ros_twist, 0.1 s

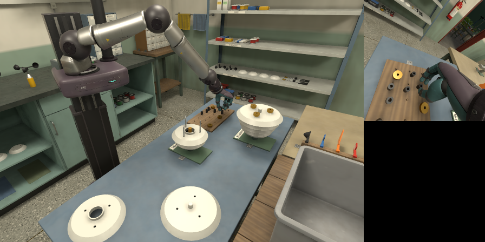R 318 614 46, -1 0 -100, 12 99 0, 17, tips 15 31 124, 24 63 125, 6 63 125, -10 40 66, -21 39 60. Base. Camera 1017 -152 577, -70 49 -51, 59 81 -3

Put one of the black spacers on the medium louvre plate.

twist: {linear: {x: 0.000, y: -0.007, z: -0.038}, angular: {x: 0.00, y: 0.00, z: 0.00}}
gripper: {position: 0.008}
thumb: {thumb_x: 0.001, thumb_y: 0.011, thumb_z: 0.000}
index: {index_x: 0.000, index_y: 0.000, index_z: 0.000}
middle: {middle_x: 0.000, middle_y: -0.018, middle_z: 0.001}
ring: {ring_x: 0.000, ring_y: 0.000, ring_z: 0.000}
little: {little_x: 0.000, little_y: 0.000, little_z: 0.000}
cmd_vel: {linear: {x: 0.000, y: 0.000}, angular: {z: 0.00}}
